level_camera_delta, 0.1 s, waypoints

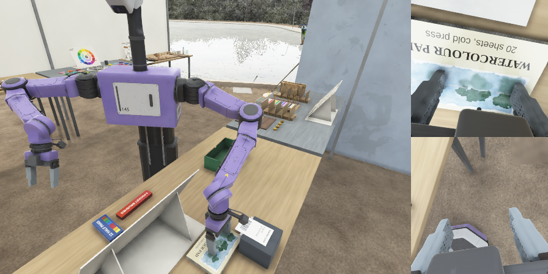R -595 574 655, -2 94 -34, -100 0 7, 76. L 69 707 522, 8 99 -6, 57 0 82, 89. Base. Camera 1514, 1 48 88, 100 -3 0

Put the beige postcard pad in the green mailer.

R502499500499500500500 L519506527499500498501 B500500500
